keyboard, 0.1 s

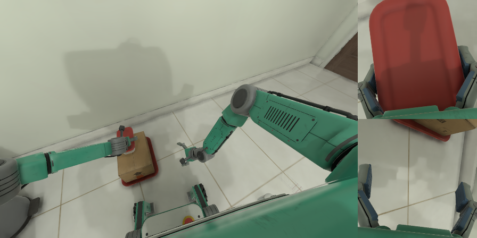R 12 776 339, -57 76 32, -22 -51 83, 116. L -328 711 401, -20 79 58, 95 0 32, 108. Base. Camera 1007, 0 78 63, 100 0 0

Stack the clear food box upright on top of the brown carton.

L> f16 x26
